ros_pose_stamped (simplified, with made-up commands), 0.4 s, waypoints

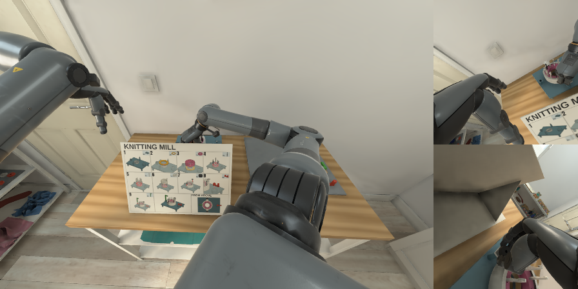R 475 -444 919, 11 -9 -99, 64 77 0, 19, tips 18 28 123, 25 63 125, 6 64 125, -14 43 56. L 603 -232 1166, 0 1 -100, -65 76 0, 96, tips 17 13 122, 29 -106 123, 6 -107 125, -18 -107 121. Base. Head -58 42. Camera 94 -71 1421, 39 -63 -67, -85 -53 0
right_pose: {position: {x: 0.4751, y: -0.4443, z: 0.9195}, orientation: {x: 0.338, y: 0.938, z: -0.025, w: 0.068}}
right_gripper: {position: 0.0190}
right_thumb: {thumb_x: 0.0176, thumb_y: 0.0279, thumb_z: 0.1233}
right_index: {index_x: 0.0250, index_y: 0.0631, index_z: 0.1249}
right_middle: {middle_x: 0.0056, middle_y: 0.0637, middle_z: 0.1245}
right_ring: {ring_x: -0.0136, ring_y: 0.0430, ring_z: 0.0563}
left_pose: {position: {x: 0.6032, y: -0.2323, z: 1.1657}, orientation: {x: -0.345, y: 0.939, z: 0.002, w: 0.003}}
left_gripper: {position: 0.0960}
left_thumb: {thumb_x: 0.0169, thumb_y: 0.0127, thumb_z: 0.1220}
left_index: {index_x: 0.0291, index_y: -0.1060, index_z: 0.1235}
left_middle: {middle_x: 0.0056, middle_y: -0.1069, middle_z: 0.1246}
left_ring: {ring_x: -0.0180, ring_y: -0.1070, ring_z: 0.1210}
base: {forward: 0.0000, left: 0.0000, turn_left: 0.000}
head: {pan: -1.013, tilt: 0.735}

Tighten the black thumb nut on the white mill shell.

right_pose: {position: {x: 0.4745, y: -0.4456, z: 0.9194}, orientation: {x: 0.129, y: 0.989, z: -0.013, w: 0.070}}
right_gripper: {position: 0.0293}
right_thumb: {thumb_x: 0.0164, thumb_y: 0.0216, thumb_z: 0.1234}
right_index: {index_x: 0.0261, index_y: 0.0701, index_z: 0.1249}
right_middle: {middle_x: 0.0056, middle_y: 0.0708, middle_z: 0.1245}
right_ring: {ring_x: -0.0136, ring_y: 0.0420, ring_z: 0.0583}
left_pose: {position: {x: 0.6042, y: -0.2329, z: 1.1652}, orientation: {x: -0.345, y: 0.939, z: 0.002, w: 0.003}}
base: {forward: 0.0001, left: -0.0001, turn_left: -0.001}
